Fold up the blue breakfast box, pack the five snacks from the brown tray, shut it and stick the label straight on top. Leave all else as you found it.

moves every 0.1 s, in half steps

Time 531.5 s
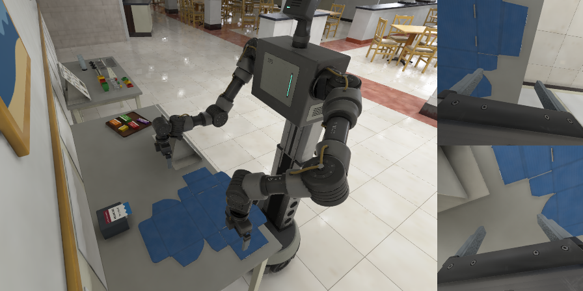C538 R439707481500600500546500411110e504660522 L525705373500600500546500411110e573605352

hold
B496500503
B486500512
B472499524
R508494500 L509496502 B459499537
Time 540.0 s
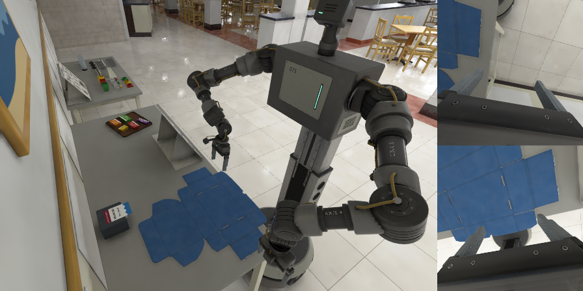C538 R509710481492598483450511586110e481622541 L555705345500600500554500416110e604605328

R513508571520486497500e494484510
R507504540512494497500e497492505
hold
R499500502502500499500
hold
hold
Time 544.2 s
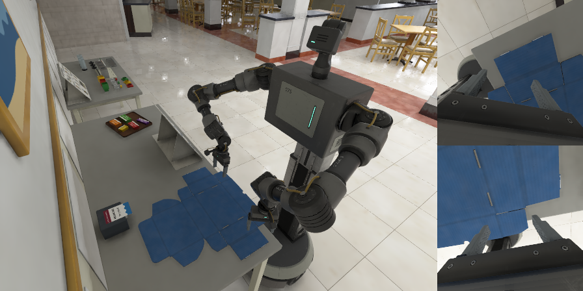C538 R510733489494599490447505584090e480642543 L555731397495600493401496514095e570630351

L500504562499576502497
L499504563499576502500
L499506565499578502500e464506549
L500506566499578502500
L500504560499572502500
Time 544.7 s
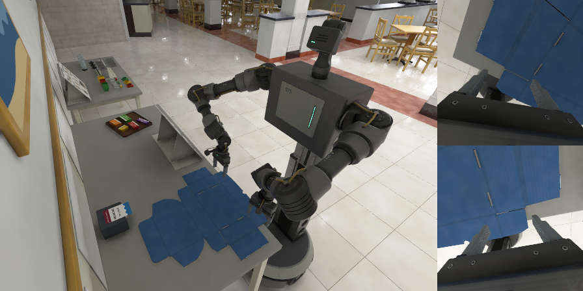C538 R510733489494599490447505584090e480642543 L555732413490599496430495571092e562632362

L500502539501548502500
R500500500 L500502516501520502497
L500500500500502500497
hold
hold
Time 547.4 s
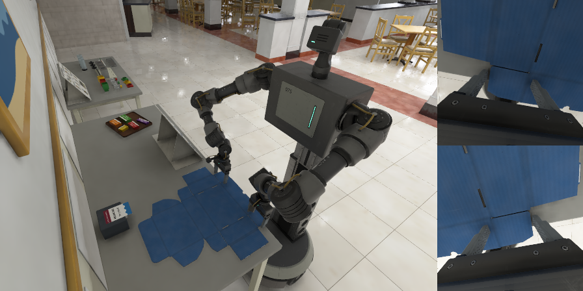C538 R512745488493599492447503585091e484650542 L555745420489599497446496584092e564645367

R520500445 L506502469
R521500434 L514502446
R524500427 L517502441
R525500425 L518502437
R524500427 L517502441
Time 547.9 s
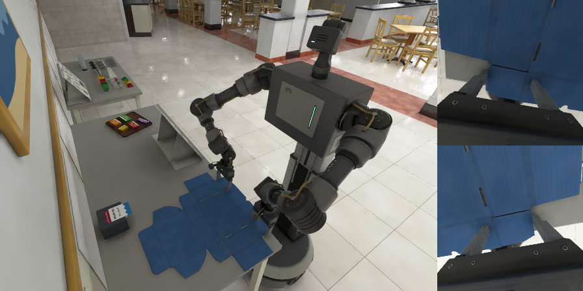C538 R516745474493599492447503585092e484654527 L559745408489599498446496584092e571643357

R523500432 L516502444e552496446
R521498434 L515500448e558502447
R517490450 L509492466e542500464
R512478468 L501480489
R510464483e490478480 L492464510502500501497
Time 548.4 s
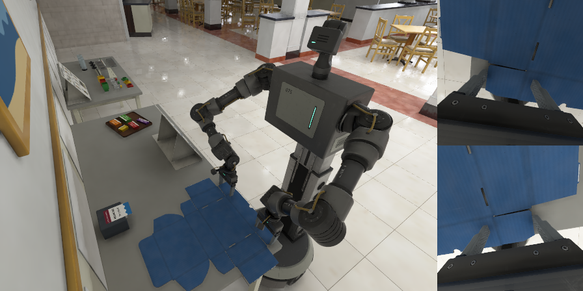C538 R519742464493599492447503585092e485655515 L562743398489599498446496584093e580642347

R510456485e485466469 L487456520
R515456477e483456453 L483454528
R516460475e482452451 L484460525
R503478495e481458484 L497480505
R487500520 L513504480
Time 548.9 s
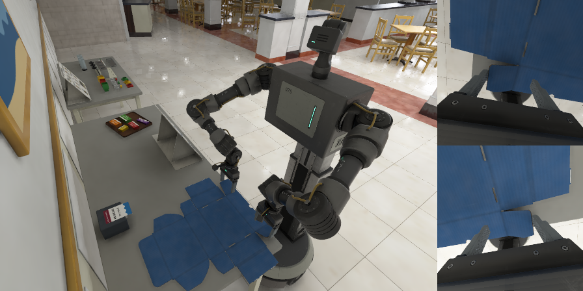C538 R520734463493599491447504584090e481645506 L560734400489599498446496584090e575635348

R481534530 L519536472
R487556522 L514556482
R498554507 L505554496
R503536495 L497534505
R507514488 L492514510
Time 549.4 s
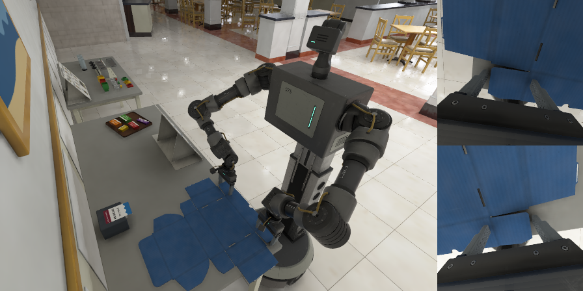C538 R518744466494599490447505584090e483650514 L562744397489599499446495584090e583642345

R509502487 L491506513
R506484490
R506466490
R510450483
R518444474
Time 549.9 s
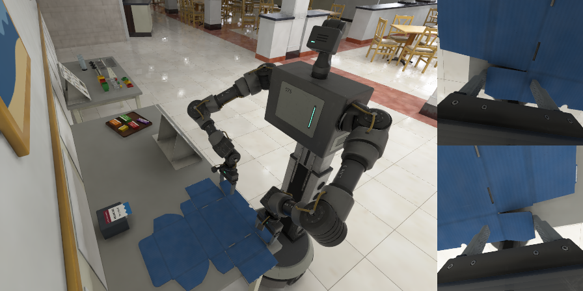C538 R521738463494599490447505584090e482648510 L562745398489599498446496584091e582643347

R524444460e497460428
R532450450e501448406
R539460439e512448393
R542474434499500498480e520458401
R536492442489498491500e512484459
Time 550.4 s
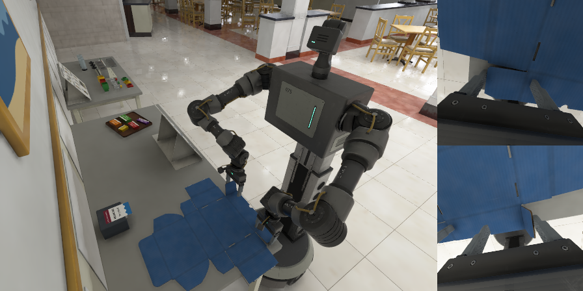C538 R529728450494599489447506584083e484637489 L562745398489599498446496584090e581643347

R528508457477498485460e493514529
R518524474470500481500e484542585
R512532484470500481500 L497500505
R504524493480500487500
hold
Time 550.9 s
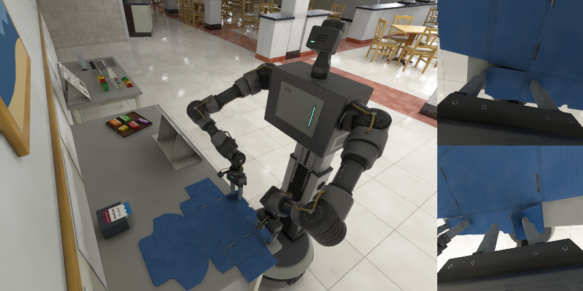C538 R532733445507595471448529581050e482644502 L561745399489599498446495584090e581643347

hold
hold
hold
R501518498490500492480
R503534495480500487500
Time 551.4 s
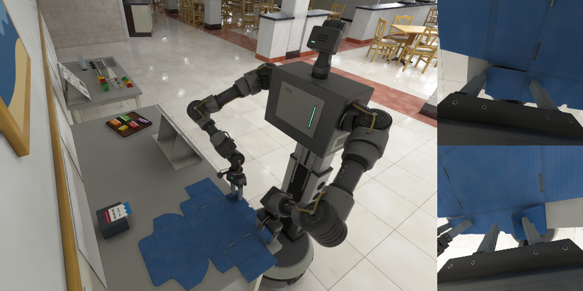C538 R533735444510594467449533580050e482646505 L561745399488599499446495584089e582643347

R501546498480502487500
R499542498483500490500 L500498500
R502528499490500494500 L499484502
R500514500 L497468505
L490452515
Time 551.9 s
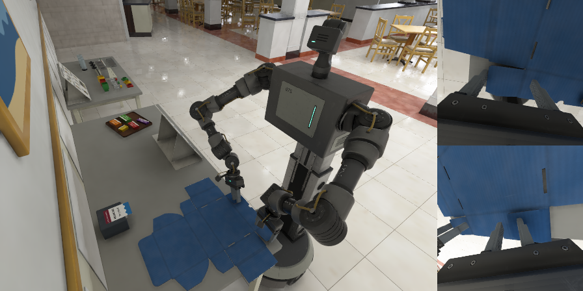C538 R533741443515590458452544576030e484653518 L561741400488599499446495584090e581641347

L482446524
L473444538e444462530
L466450551
L457460564
L456474566502500501480
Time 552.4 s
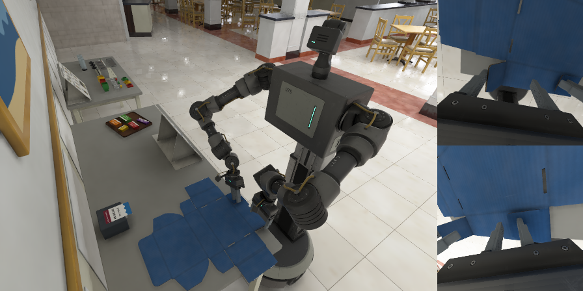C538 R533741443515590458452544576029e484653518 L554729410488599499446495584090e568634354

L462492558512500507500
L473510545523500515460
L483526528530500519500
L488536518531500521460
L491542511530500519469
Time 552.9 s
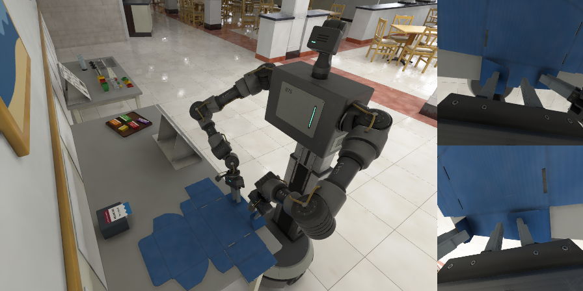C538 R533741443515590458452544576030e484653518 L549733419477596518448473581040e575641351

L493544506528500519500
L495544504523500516500e581546469
R501504502501500502500 L498542499516500512500e560538484
R497474505507500504500 L498528499e533522493
R494438510515500508500 L499514498505500503500e518512497
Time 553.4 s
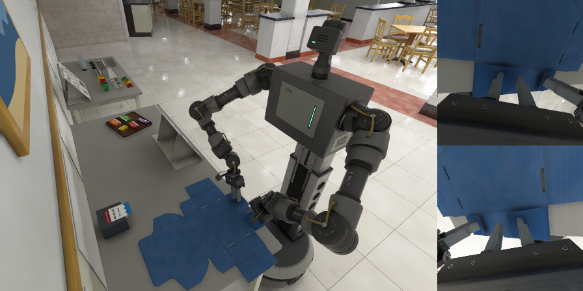C538 R533737444513591461451541577030e483652517 L548741420468590531452457576030e591651345

R491410511520500513500
R487408514521500515507e475408409 L501504498500500500500
R468430521520500513500 L502472493493500496500
R446456531518500512520 L508436490485500490500
R421490545517500510500 L505410488480500487500
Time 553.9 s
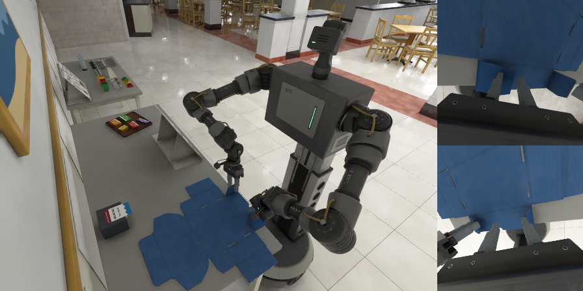C538 R526721449503597475448523582050e478634503 L549733419472592526450463578030e588647344

R403512554513500509517 L506408486477500485507
R396526558512500507500 L505430465478500487500e435416512
R393528556510500508513 L506456438480500489520e469428494
R396526551510500508500 L508490409485500490500e514452469
R397526549510500508513 L509512388487500491514e544472457
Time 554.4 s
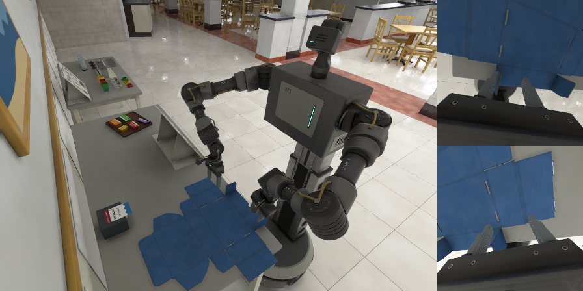C538 R500727463498599484447512584083e474629519 L550722406480597511447480583057e578629344

R398526551510500508500 L509526381490500492500e558484453
R402524552510500506500 L506528380490500492513
R433516535507500504500 L505526382490500492500
R471506514 L503526383488500495513
L506528384488500495500
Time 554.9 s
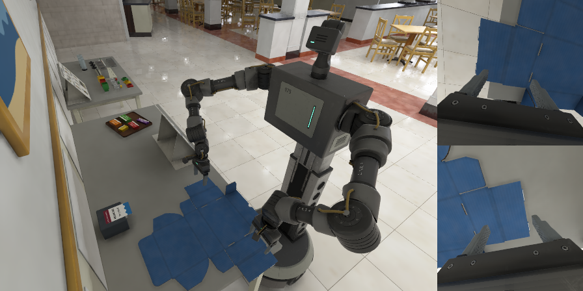C538 R484731471494599490446505584090e473628527 L551728377486599502447490584090e591626333

L509526390490500494500
R502500499 L505516426
L502506468
hold
hold
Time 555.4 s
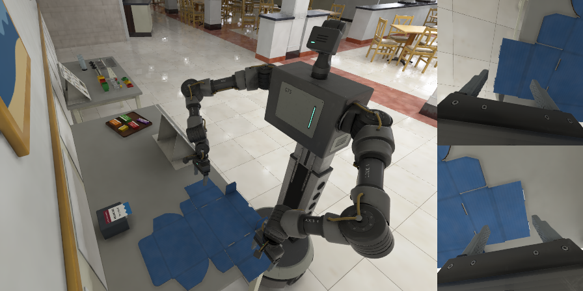C538 R484731471494599490446505584090e473628527 L552731364488599499447494584090e597626330

hold
hold
L500500500
hold
R500500500
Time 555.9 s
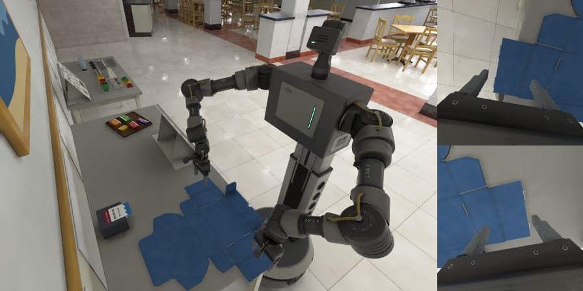C538 R484731471494599490446505584090e473628527 L552731364488599499446494584090e597626331

hold
hold
hold
R496526499 L497526503e486512510
R492550500 L493552506
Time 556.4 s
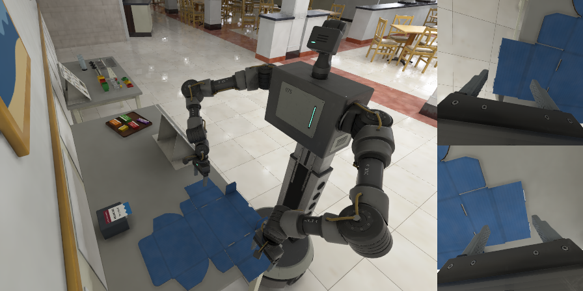C538 R484732470494599490446505584090e473628526 L552732364488599499446494584090e596626331

R494566502500498500500 L495566505
R498558499 L497556503498498501500
R503542497 L499542502
R505526495 L498526507500500500500
R508512490 L494512510
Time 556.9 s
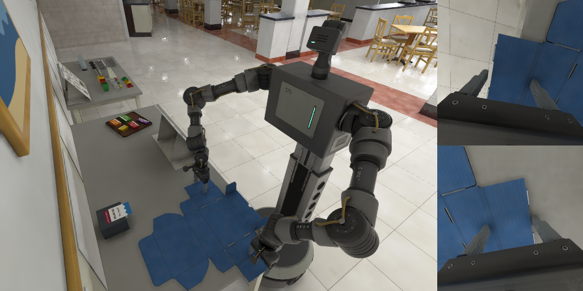C538 R484745470494599490446505584090e476637524 L551745366488599499446495584090e594634335

R508502485 L490502517
R510492485e499494488 L491490513
R507478488e495482495 L494478508
R508464485 L491464511
R512456482 L488456518
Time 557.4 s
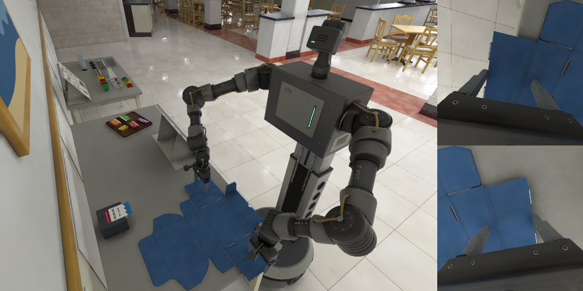C538 R485741469493599492446503584092e475634522 L550741367489599498446496584092e592633335

R518454474 L484452525
R520454468 L478454533
R526460460 L473462538
R530468452 L469470546
R535478445495500495507 L465478553505500503507
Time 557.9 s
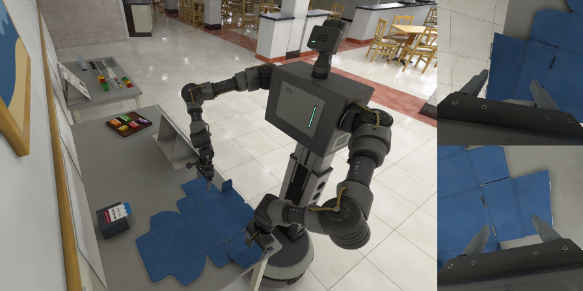C538 R490731461493599491446504584090e474629516 L545731375489599498446496584090e587627337

R523486463 L475484538502500501500
R501486498 L499484502
R476488540 L525488462
R460490565 L543492436e557478459
R458496557 L534498437
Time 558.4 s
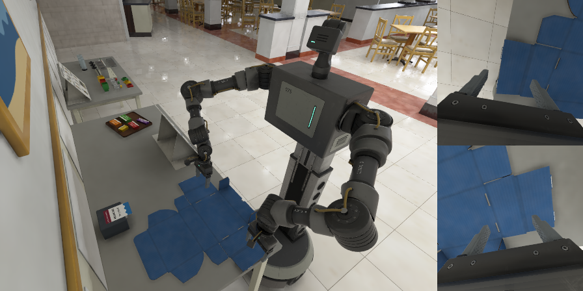C538 R486728466494599490446505584090e473627520 L548728370488599499446495584090e589625334

R456502500e497490505 L484502459
R454508438e502496446 L425506483
R452510395e508502402 L386510500
R453512389 L380512502
R455508390 L381510504
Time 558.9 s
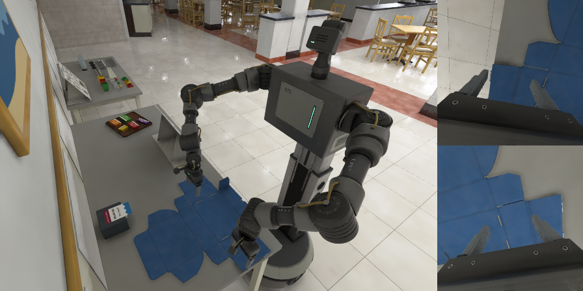C538 R475730449495599490446505584090e474627509 L528731367489599499446495584090e581625340

R460506401 L391506505
R473502433 L426502504
R490500470 L469500502
hold
hold
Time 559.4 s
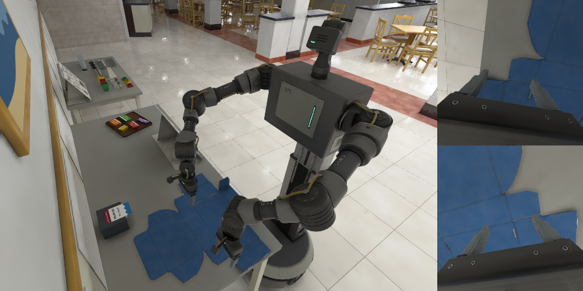C538 R471731437495599490446505584090e478628495 L516731367489599499446495584090e570627349

hold
hold
R498502501
R497502503
hold
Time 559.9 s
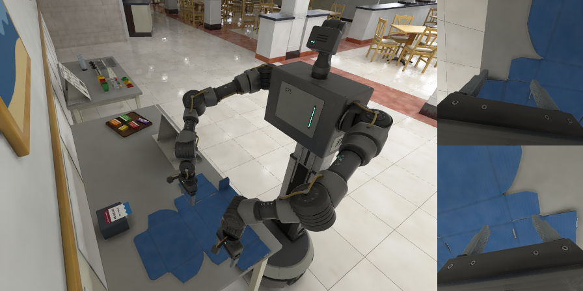C538 R470731438494599490446505584090e478629496 L516731367488599499446495584090e571627349

hold
hold
hold
R468500521500496500500 L479500529500496500500
R443504541500492500500 L460504552500492500500
R445526540 L462526552
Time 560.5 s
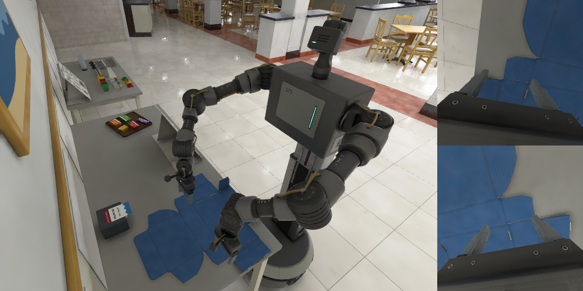C538 R467731440494599490445505583090e477628499 L514731370488599499445494583090e567628353

R474552520 L480550526
R499562502 L497562505
R506556492 L501558496
R506540492 L501542498
R505526495 L495526505
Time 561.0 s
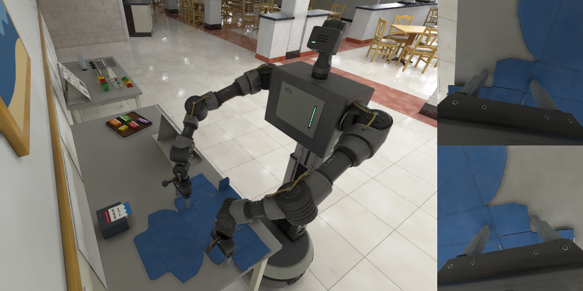C538 R463743443495599490443505582090e480636496 L510744374489599499443495582090e564637361

R507514494 L492512515
R508504490 L488502518
R511492487 L488492518
R510480485 L491480511
R510464483 L491464511
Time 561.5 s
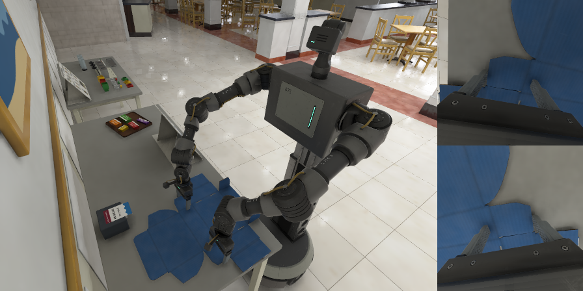C538 R463743442494599491443504582091e481636495 L509744377489599497443496582092e563637363

R514456482 L488456518
R518454476 L484454525
R518458476 L484458525
R503478495 L497478505
R485504521 L515502479e517492472
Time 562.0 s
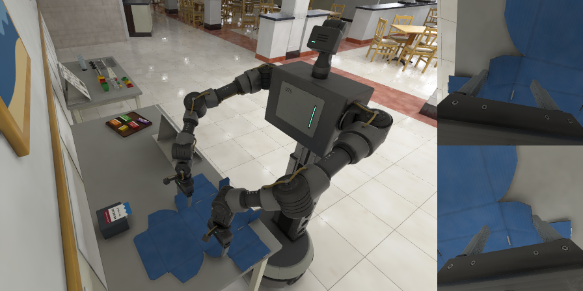C538 R465734439494599491443504582090e479630495 L507734379489599497443496582090e562631361

R479538531 L521536469
R487556520 L515556479
R497552505 L505554496
R503534495 L497534505
R508514490 L492514510
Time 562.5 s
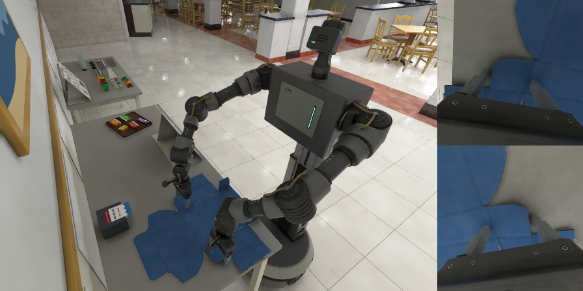C538 R463744443495599490443505582090e481637496 L509744376489599498443495582090e564637361

R509502489 L493506512
R508484490
R506468490e490472501
R510450485
R518446476
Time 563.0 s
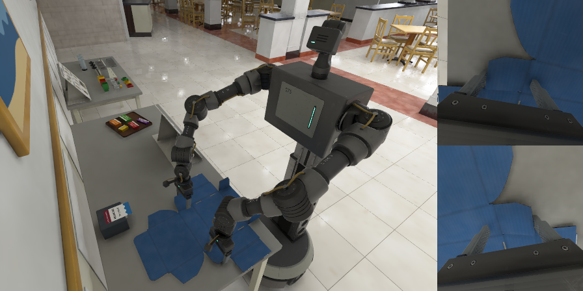C538 R465739440495599490443505582090e480633495 L509745377489599498443495582090e563638363

R525444464
R532450452
R540460441
R545472436498498499480
R539494446490500492500
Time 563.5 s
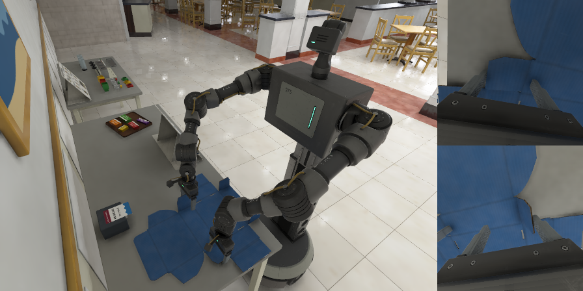C538 R473728428495599489443506582086e481628488 L509745377489599498443495582090e563638363

R530510459479500485464
R520526474471500479500
R512534482469500479473
R508542490469500479500
R504544493472500483500 L499500502
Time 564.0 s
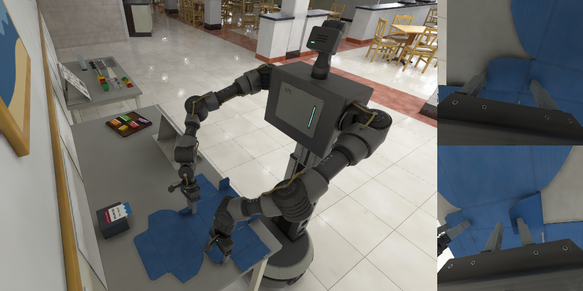C538 R478734421509595469446531578030e481636495 L508745377489599498443495582090e563638363

R501544498477500485500
R501542498485500490500 L499498502
R500530500492500494500 L499484502
L497466505
L489452513
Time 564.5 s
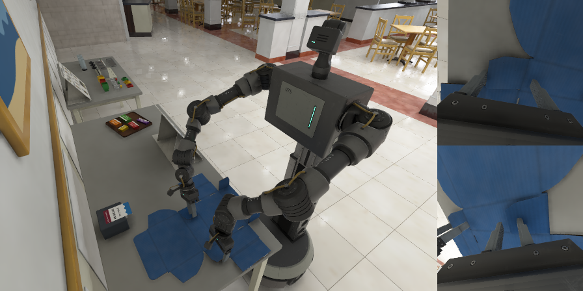C538 R478741421517589459449544574029e483643498 L508741378488599498443495582090e563636362

L481448522
L470446535
L463450547
L454460560
L453476565502500501479
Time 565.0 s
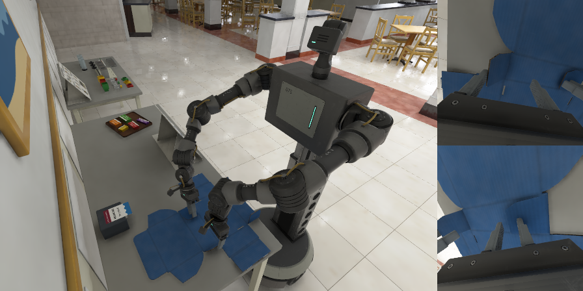C538 R478741421516590459449543574029e483643498 L502729387488599498443495582090e558629366

L460496557512500507500
L470512541523500515461
L480526524528500519500
R502510499500500500500 L484534517531500521470
L491542511529500521500
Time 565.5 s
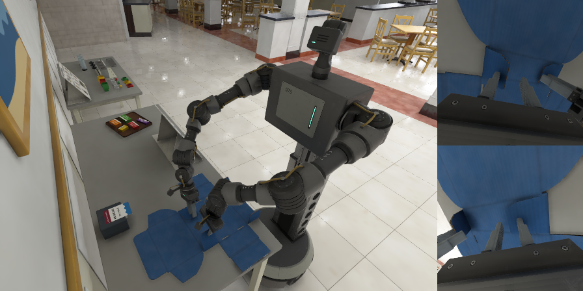C538 R478741421516590459449544574030e482643498 L495732397478596514445475580037e560634366

L493546506526500520500
L497546503521500515500
R500504500501500502500 L496544501516500512500
R497474505508500506500 L498530501
R494438510515500510500
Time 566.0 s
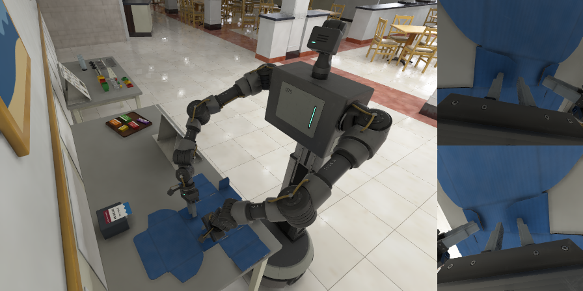C538 R478739421515590460448542575030e482642499 L494741398467590529449457574029e567644362

R491408513520500513500 L499510498
R494406516521500515500e475416492 L499504498
R508424529518500514500 L503474495495498495500
R529448544516500514500 L506440490487498489500e482442486
R553472566514500513500 L507414488480500487500e475418484
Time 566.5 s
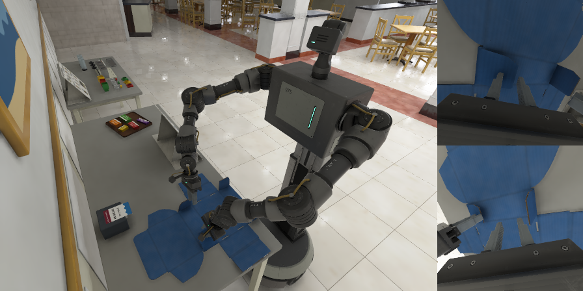C538 R479721427504596474445524580030e476626500 L495736397469591526447461575030e566640360

R570488582509500512503 L509410487479502485500
R579502590507500511500 L511424480480502481500
R580504588507500511500 L510442470483502478503
R579506584509500512500 L511472456484502471500
R579506584509502512500e501506502 L511492443485502469505
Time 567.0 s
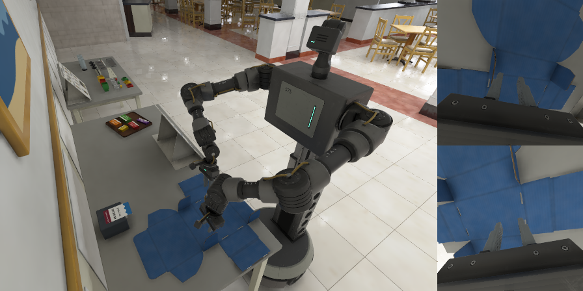C538 R496720445495598480443514581033e474626509 L497721392482597513444479580030e559624362

R582506585509502512500 L512504439486502464500
R582504587509500510500 L513504442487502466500
R582504587509500510500e518518452 L507500465492502477500
R576504581507500511500e523502419
R550502553507500509500e519496426
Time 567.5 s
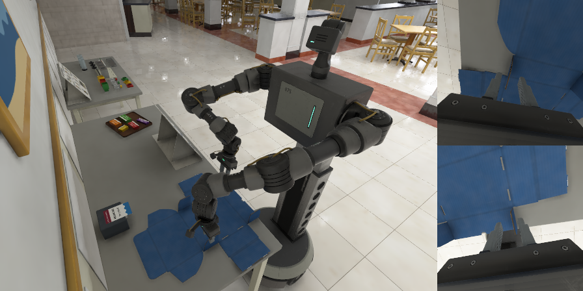C538 R517721468485598486443503582033e477629501 L499721381506600504443500582035e550624378

R522500521e511496458
R503502503e503498489
Re501498496
R499502502500500500500 L499500502
R500500500
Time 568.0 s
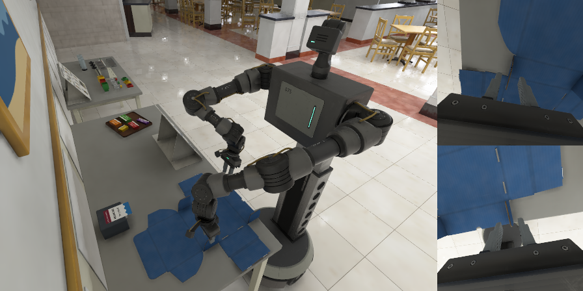C538 R520721471483598488443500582033e478628496 L499721380506600504443500582035e550624378

hold
hold
hold
R500500500 L500500500
hold
